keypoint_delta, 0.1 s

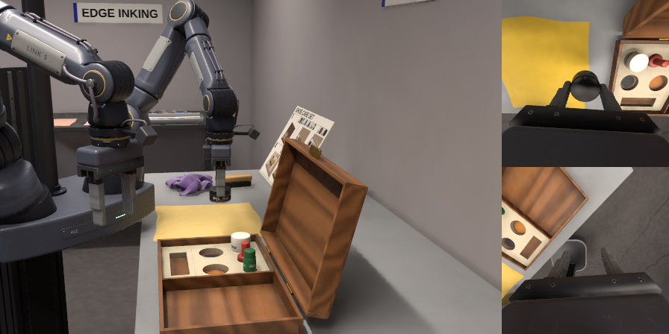R -233 292 862, 0 100 0, -49 0 -87, 59. L -76 378 1315, -1 100 1, 11 1 -99, 55. Base. Camera 1366, 0 24 97, 100 -1 0

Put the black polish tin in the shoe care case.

R500500500500500500500500500 L493503432497499509505500490 B500500500
